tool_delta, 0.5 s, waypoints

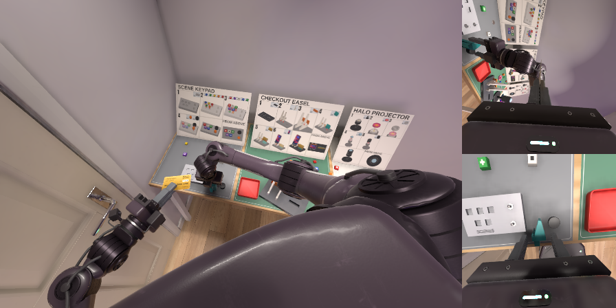R -87 776 382, 4 99 14, 97 -1 -22, 48. L -176 500 232, 53 9 84, -8 -98 15, 0. Base. Head -28 54. Camera 843, 0 81 58, 100 0 0

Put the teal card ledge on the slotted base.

R497500521501499500500 L500500500500500500501 B500500500
